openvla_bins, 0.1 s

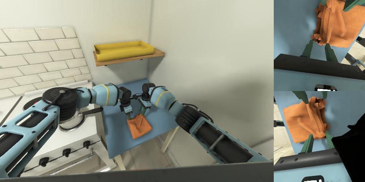R 36 163 708, -21 88 43, -41 -48 78, 39. L -65 188 684, 7 83 55, 40 48 -78, 38. Base. Head -3 40. Camera 1450, 0 -76 -65

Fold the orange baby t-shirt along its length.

128 124 124 131 127 129 90 128 124 124 131 127 129 88 128 128 128 128 128
